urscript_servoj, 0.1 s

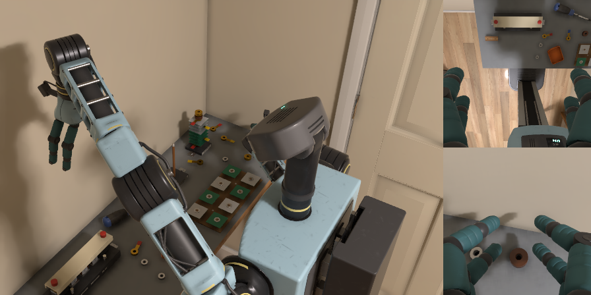R joints 4 16 30 91 -35 -62 144, 420 -665 62, 20 -84 -50, -97 -23 0, 37, tips 19 -26 131, 19 27 131, -19 26 131, -19 -27 131. L joints 144 2 -138 39 -26 111 -65, 505 119 514, 0 0 -100, 0 -100 0, 112, tips 19 66 131, 19 -66 131, -19 -66 131, -19 66 131. Torso joints 705. Base. Camera -214 786 1302, 38 -67 -64, -86 -51 3
servoj([0.0736, 0.2719, 0.5303, 1.5843, -0.6033, -1.0767, 2.5161]) # right
rq_move(171) # right
set_thumb([0.019, -0.026, 0.131]) # right
set_index([0.019, 0.027, 0.131]) # right
set_middle([-0.019, 0.026, 0.131]) # right
set_ring([-0.019, -0.027, 0.131]) # right
servoj([2.5138, 0.0309, -2.4130, 0.6861, -0.4554, 1.9357, -1.1310]) # left
rq_move(0) # left
set_thumb([0.019, 0.066, 0.131]) # left
set_index([0.019, -0.066, 0.131]) # left
set_middle([-0.019, -0.066, 0.131]) # left
set_ring([-0.019, 0.066, 0.131]) # left
set_torso([0.705])
set_base([0.000, 0.000, 0.0000])

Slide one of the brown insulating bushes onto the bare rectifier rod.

servoj([0.0732, 0.2711, 0.5295, 1.5817, -0.6057, -1.0748, 2.5182]) # right
rq_move(172) # right
set_index([0.019, 0.026, 0.131]) # right
set_middle([-0.019, 0.027, 0.131]) # right
servoj([2.5121, 0.0298, -2.4132, 0.6837, -0.4556, 1.9366, -1.1317]) # left
set_base([0.000, 0.000, -0.0002])
